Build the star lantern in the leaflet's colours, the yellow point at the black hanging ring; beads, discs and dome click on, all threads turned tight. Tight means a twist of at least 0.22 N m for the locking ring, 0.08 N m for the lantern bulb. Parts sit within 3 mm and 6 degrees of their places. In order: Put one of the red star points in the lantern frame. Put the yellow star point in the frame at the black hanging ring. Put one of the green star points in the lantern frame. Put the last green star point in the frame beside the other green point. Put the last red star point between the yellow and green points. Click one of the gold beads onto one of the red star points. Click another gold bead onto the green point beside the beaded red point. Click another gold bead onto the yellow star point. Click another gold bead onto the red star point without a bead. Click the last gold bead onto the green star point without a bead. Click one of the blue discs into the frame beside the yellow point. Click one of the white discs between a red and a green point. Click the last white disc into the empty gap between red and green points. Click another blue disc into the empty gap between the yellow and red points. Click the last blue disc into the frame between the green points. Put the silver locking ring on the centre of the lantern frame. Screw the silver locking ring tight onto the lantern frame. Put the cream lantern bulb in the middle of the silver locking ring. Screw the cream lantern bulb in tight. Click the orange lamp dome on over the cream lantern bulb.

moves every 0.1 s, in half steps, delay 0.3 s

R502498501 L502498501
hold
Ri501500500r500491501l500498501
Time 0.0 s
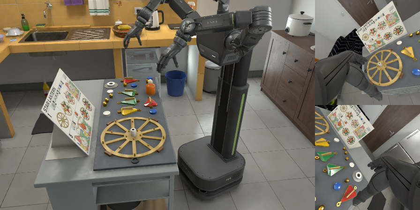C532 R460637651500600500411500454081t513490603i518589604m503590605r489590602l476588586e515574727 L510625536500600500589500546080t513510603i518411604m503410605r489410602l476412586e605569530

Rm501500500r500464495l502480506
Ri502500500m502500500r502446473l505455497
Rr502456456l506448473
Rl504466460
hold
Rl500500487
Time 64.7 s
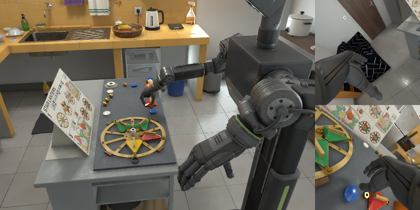C532 R485690568496600500401496510026t513520605i520558606m505559606r491534556l482533550e583639576 L524602347500600500599500512080t513510603i518411604m503410605r489410602l476412586e621570343

R507504558501484503500
hold
hold
hold
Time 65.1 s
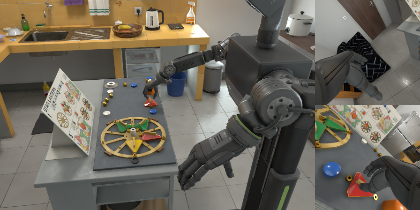C532 R488691585494600499401494491026t513520605i520558606m505559605r491534556l482533550e583623585 L524602347500600500599500512080t513510603i518411604m503410605r489410602l476412586e621570343

hold
hold
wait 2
R501500498
hold
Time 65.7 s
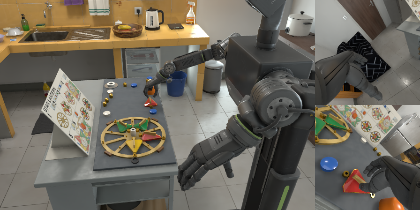C532 R488692588493600499401493489026t513520605i520558606m505559606r491534556l482533550e582622586 L524602347500600500599500512080t513510603i518411604m503410605r489410602l476412586e621570343

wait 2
R497510501t500507500i500493500m500495500
R494522501500498500500
R494534501t500507499i500493499m500494499
R496536502t500507499i500492499m500494499
R498528499t500506500m500495500
R500516500t500504500i500495500m500496500
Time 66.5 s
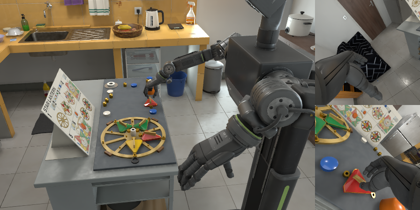C532 R488692588493600499401493489021t513523605i520555606m505557606r491534556l482533550e581622585 L524602347500600500599500512080t513510603i518411604m503410605r489410602l476412586e621570343

Rt500499500i500501500m500496500
Rm500495500
hold
Rt500507498i500496499m500500499
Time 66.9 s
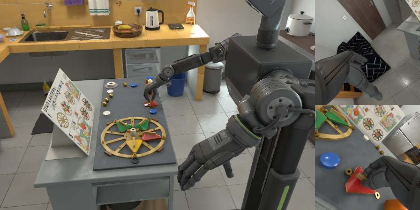C532 R487698588494600499401493488006t513530605i520548606m505549605r491534556l482533550e580625584 L524602347500600500599500512080t513510603i518411604m503410605r489410602l476412586e621570343

Rt501513496i499494498m500499498r500500498l501500498
Rt501516495i499492498m500497497
Rt501513496r500500497
Rm500494497l501500498
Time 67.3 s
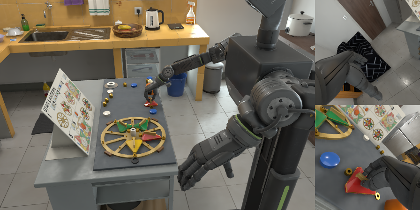C532 R487698588493600499401493488006t513528605i520548605m505547606r491534556l482533550e579625584 L524602347500600500599500512080t513510603i518411604m503410605r489410602l476412586e621570343

Rr500500498
Rr500500498l501500498
R501496498
R501482498r500500498l500500498
R499466490502496501500
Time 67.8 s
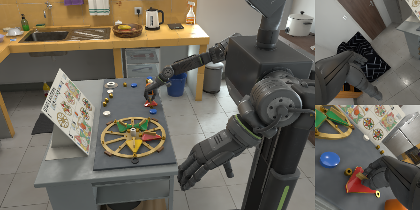C532 R487698588494600499401493488004t513531604i521547606m505548605r492533552l483533547e580625584 L524602347500600500599500512080t513510603i518411604m503410605r489410602l476412586e621570343

R490448465502482501500t502512496r500500498l500500498
R479440431500468500500
R467440394500450500500
R459448370500438500500i498493497m499495498r500501499l500501499
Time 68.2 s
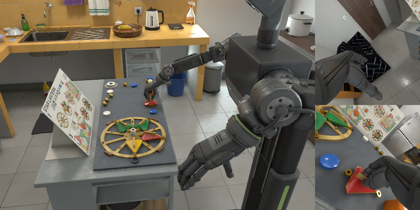C532 R487695587493600499401493487004t513531604i521547606m505548605r492533550l482533545e580624585 L524602347500600500599500512080t513510603i518411604m503410605r489410602l476412586e621570343

R454458352498430499500
R451466345497426501500
R450472340497424501500
R450476337497422501500r500501499l500501499
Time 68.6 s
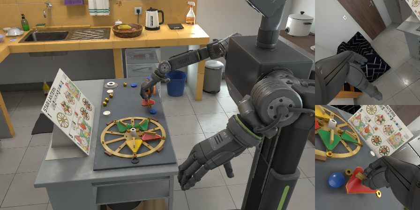C532 R482687572494600498407494463004t513531604i520547605m505548605r492534549l482533544e576620586 L524602347500600500599500512080t513510603i518411604m503410605r489410602l476412586e621570343

R448480336499420502500
R446482335499420502500
R447486333499420502500
R447488333499422502500r499501499
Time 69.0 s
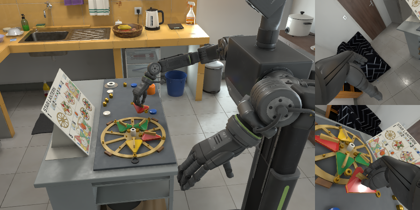C532 R475683548496600496429494430004t513531604i520547605m505548605r492535548l482534543e564626583 L524602347500600500599500512080t513510603i518411604m503410605r489410602l476412586e621570343

R449490334499422502500e364516401
R451492335499424502500e360486400
R453494347500428500500e364464401
R458498364500434500500e375456398
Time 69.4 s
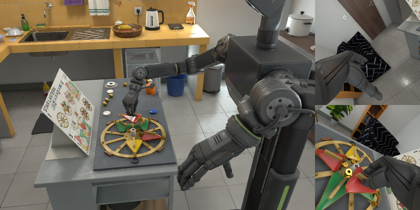C532 R467682526498600494459494409004t513531604i520547605m505548605r492535547l482535543e547637570 L524602347500600500599500512080t513510603i518411604m503410605r489410602l476412586e621570343

R465502393499448502500e401458410
R475504421501462503500e428464428
R487502455501478503500
R494500479
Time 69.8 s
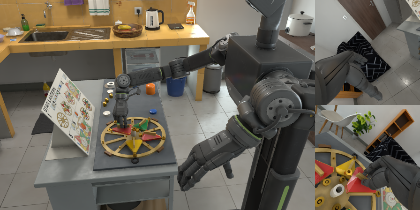C532 R459682499501600493501493400004t513531604i520547605m505548605r491536547l482535542e526634554 L524602346500600500599500512080t513510603i518411604m503410605r489410602l476412586e621570344

hold
hold
hold
hold
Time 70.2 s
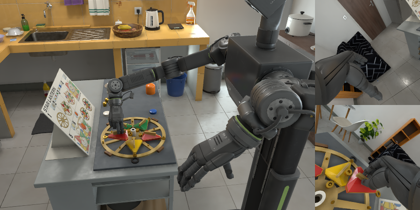C532 R456683491501600494514493401004t513531604i520547605m505548605r491536547l482535542e517630546 L524602346500600500599500512080t513510603i518411604m503410605r489410602l476412586e621570344

hold
hold
hold
R502500504
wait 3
B500499501
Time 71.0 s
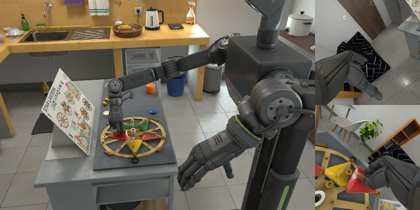C532 R456683491501600493514493401004t513531604i520547605m505548605r491536547l482535542e517629545 L524602346500600500599500512080t513510603i518411604m503410605r489410602l476412586e621570344

B499492506
B497480516
B495465528
Rt503511496i498492497 B493452538
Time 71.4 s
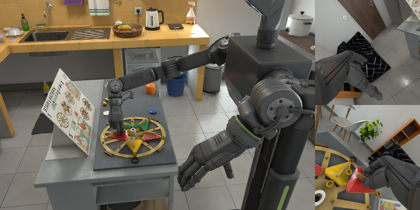C532 R456683491501600494514493401004t513531604i520547605m505548605r491536547l482535542e517629545 L524602346500600500599500512080t513510603i518411604m503410605r489410602l476412586e621570344

B493443545
B492439548
B493439548
B493444545
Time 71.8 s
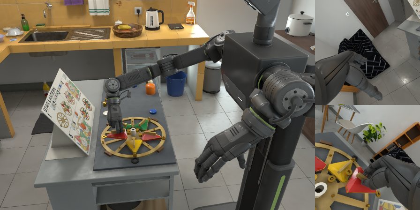C532 R455683494501600494523494403004t513531604i520547605m505548605r491536547l482535542e512629552 L535602356500600500598500520080t513510603i518411604m503410605r489410602l476412586e630570358

B494452538
B495464528
B497479517
hold
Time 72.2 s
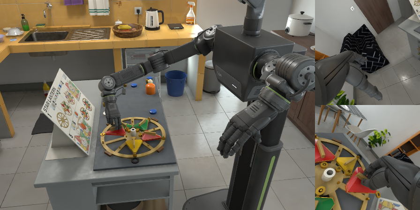C532 R451683500502600494535493407004t513531604i520547605m505547605r491536547l482535542e500629564 L549602373500600500594500533080t513510603i518411604m503410605r489410602l476412586e643570387

hold
hold
hold
hold
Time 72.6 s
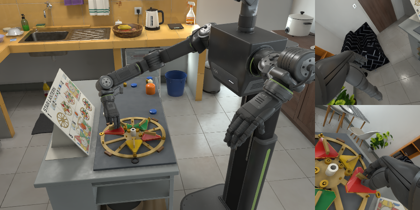C532 R450683501503600494539493408004t513531604i520547605m505547605r491536547l482535542e495629568 L553602379500600500593500537080t513510603i518411604m503410605r489410602l476412586e648570400

R502498508
hold
hold
hold
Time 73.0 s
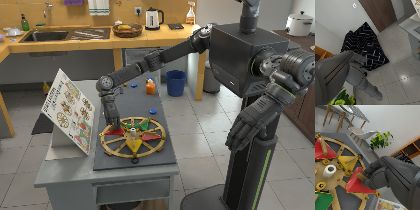C532 R450683500502600494539494408004t513531604i520547605m505547605r491536547l482535542e495629568 L553602378500600500593500537080t513510603i518411604m503410605r489410602l476412586e648570400

R502512504500498500500
R502526511e498498496
R503538514e499500494
R502542511
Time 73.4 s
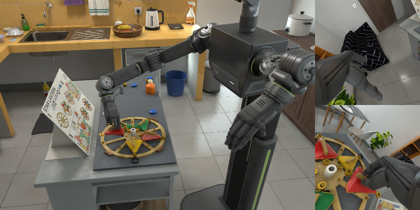C532 R450683500502600494539494408004t513531604i520547605m505547605r491536547l482535542e495629568 L553602378500600500593500537080t513510603i518411604m503410605r489410602l476412586e648570400

R501532506
hold
hold
hold
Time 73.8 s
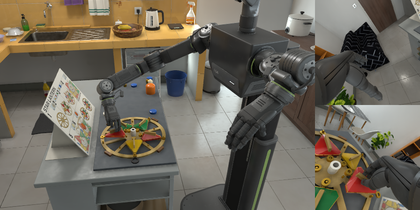C532 R450688502503600494540493409004t513531604i520547605m505547605r491536547l482535542e495630568 L553602378500600500593500537080t513510603i518411604m503410605r489410602l476412586e648570400

hold
R501502506t501511497
R501504506
R501508506
R502508504
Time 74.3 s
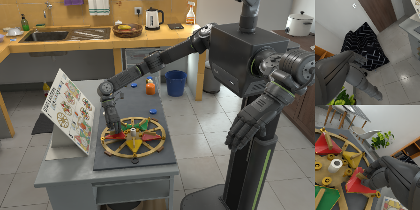C532 R450690502503600494540493409004t513531604i520547605m505547605r491536547l482535542e495630567 L553602378500600500593500537080t513510603i518411604m503410605r489410602l476412586e648570400

R501508503
R502508501
R502510501500498500500
R502514501
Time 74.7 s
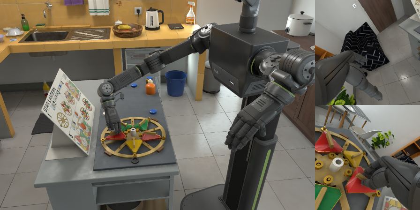C532 R450691502503600494540493409004t512530605i520546605m505547605r491536547l482535542e495631567 L553602378500600500593500537080t513510603i518411604m503410605r489410602l476412586e648570400

R501516503
R502516501t503512496m500496498
R501518503
R501518503
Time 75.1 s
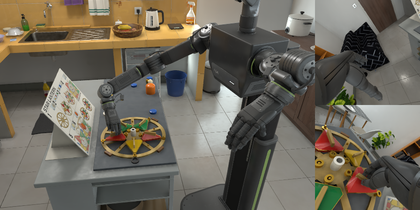C532 R450693502503600494540493409004t512530605i520546605m505547605r491536547l482535542e495631565 L553602378500600500593500537080t513510603i518411604m503410605r489410602l476412586e648570400

hold
hold
hold
hold
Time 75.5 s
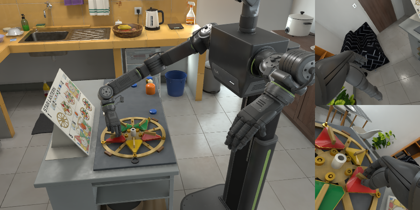C532 R450696502503600494541493409004t513531605i520546605m505547605r491536547l482535542e496632564 L553602378500600500593500537080t513510603i518411604m503410605r489410602l476412586e648570400

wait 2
Rt501506498i499496498m500498499
Rt499500500i500499500m500499500
Rt500499500i500501500m500501500
Rt500498500i500501500m500502500
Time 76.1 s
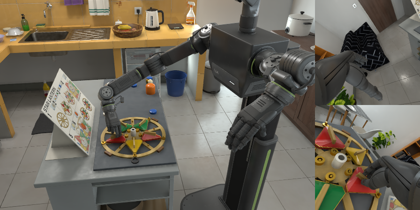C532 R450696502503600494541494409005t513530605i520547605m505548605r491536547l482535542e496632564 L553602378500600500593500537080t513510603i518411604m503410605r489410602l476412586e648570400

Rt501498500i500502500m500502500
Rt500497500i500503500m500503500
Rt500492500i500510500m500508500r500500502l500499501
Rt500487500i500514500m500514500r500499503l500499504
Rt500488500i500513500r500499506
Rr500499505l501499505
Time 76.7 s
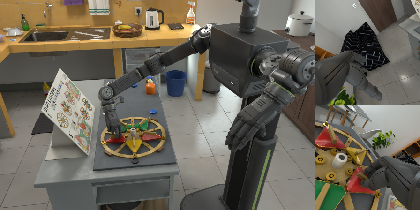C532 R450696502503600494541493409011t513527605i520550606m505551605r491536547l482535542e496632564 L553602378500600500593500537080t513510603i518411604m503410605r489410602l476412586e648570400

hold
Rl501499503
Rr500500502
hold
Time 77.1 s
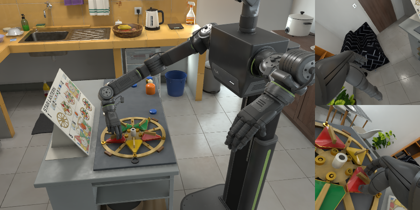C532 R450696502503600494541493409037t512515605i520564606m505564605r491534553l482533547e496632564 L553602378500600500593500537080t513510603i518411604m503410605r489410602l476412586e648570400

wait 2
R502490501
R502474501
R496460517500508500500
R487456542500520500500r500499501
R474466579502536501500
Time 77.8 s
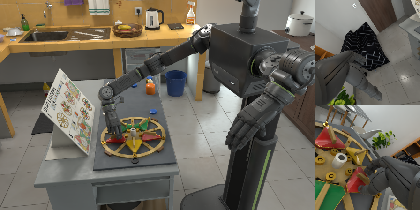C532 R450696502503600494541493409038t512514605i520565606m505564605r491534555l482532550e496632564 L553602378500600500593500537080t513510603i518411604m503410605r489410602l476412586e648570400

R460480615502554501500
R451492640502566501500e530482606
R445498653503572499500e534478601
R443502659503574499500
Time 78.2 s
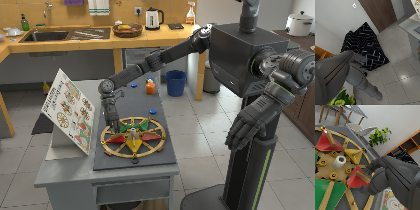C532 R448690508502600495530494405038t512514605i520565606m505564605r491534556l482532550e496631571 L553602378500600500593500537080t513510603i518411604m503410605r489410602l476412586e648570400

R443504659504576501500
R443502659504576501500
R443504659504576501500
R443504659503576499500
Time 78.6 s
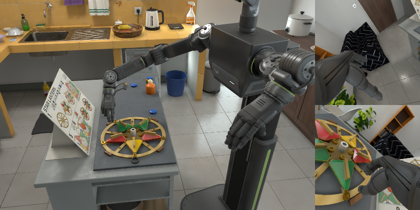C532 R439690531500600496493496400038t512514605i520565606m505564605r491533556l482532550e501628587 L553602378500600500593500537080t513510603i518411604m503410605r489410602l476412586e648570400

R443506659503576499500
R445506653503572499500e509484523
R448508643503568499500e502486511
R457510620503558499500
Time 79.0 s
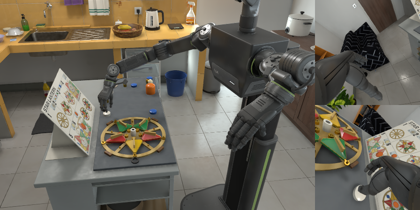C532 R430691556499600498454498411038t512514605i520565606m505564605r491533556l482532550e506625596 L553602378500600500593500537080t513510603i518411604m503410605r489410602l476412586e648570400

R466512595503546499500
R478510562503530499500
hold
R496502514
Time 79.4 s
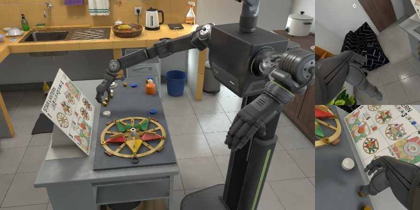C532 R422692577500600499426499433038t512514605i520565606m505564605r491533556l482532550e507623599 L553602378500600500593500537080t513510603i518411604m503410605r489410602l476412586e648570400

R499500504502502501500
R502500501
hold
hold
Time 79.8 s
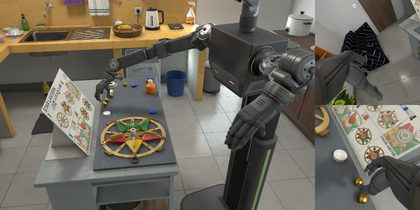C532 R420693583500600499420500440038t512514605i520565606m505564605r491533556l482532550e506624598 L553602378500600500593500537080t513510603i518411604m503410605r489410602l476412586e648570400

R504514498t500506500i500494500m500495500
R507528497
R507542497i500494499
R506544499t500505499i500493499m500495500
R504534498t500505500i500494500m500495500
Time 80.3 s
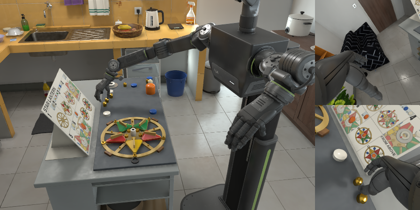C532 R420694583500600500420500440036t513515605i520564606m505564605r491533556l482532550e506624598 L553602378500600500593500537080t513510603i518411604m503410605r489410602l476412586e648570400

Rt500505500
Rt500501500i500496500m500495500
Rt500498500i500494500m500495500
Rt500502500i500499500m501500500
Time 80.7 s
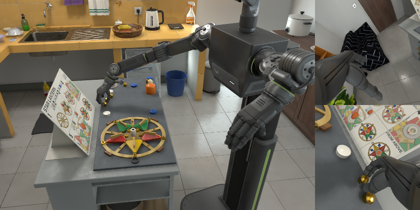C532 R420700583500600500420500440022t513522604i520555605m505557605r491533556l482532550e505627594 L553602378500600500593500537080t513510603i518411604m503410605r489410602l476412586e648570400

Rt501512497i499497499m500498499r500500499
Rt502523493i499494497m500495497r500500497l500500498
Rt503526490i498490496m499490495
Rt502516495i499492497m500492496l501500498
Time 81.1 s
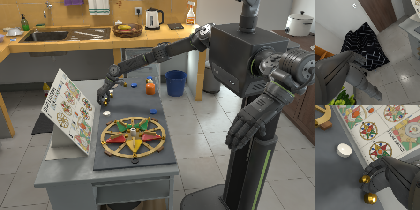C532 R420701582500600500420500440019t512521605i520551606m505553606r491533556l482532550e505628593 L553602378500600500593500537080t513510603i518411604m503410605r489410602l476412586e648570400

Rt501514495r500500498l501501498
Rr500500498
R502498501r500500498l500500498
hold
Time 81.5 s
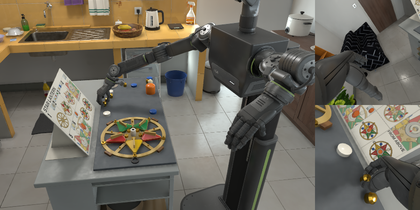C532 R420701582500600500420500440014t513527604i520552605m505555605r491533553l482532548e505628593 L553602378500600500593500537080t513510603i518411604m503410605r489410602l476412586e648570400

Rr500500498l500500498
R501496498
R502482497
R503466488500496500500t502515495i498493498r500501498l500501499
R510454459500488500500
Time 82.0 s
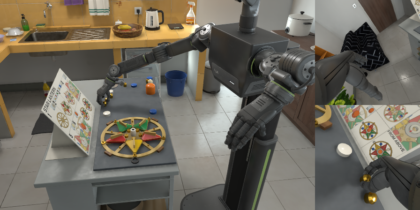C532 R420701583500600500420500440015t513526604i521552605m505554605r492533551l482533545e505628593 L553602378500600500593500537080t513510603i518411604m503410605r489410602l476412586e648570400

R515450423500478500500
R521456385500468500500
R526462359500460500500t502517494i498491497m499491497r500501499l500501499e489488495
R528470341500456500500t502520493i498490496m499490496e481496478
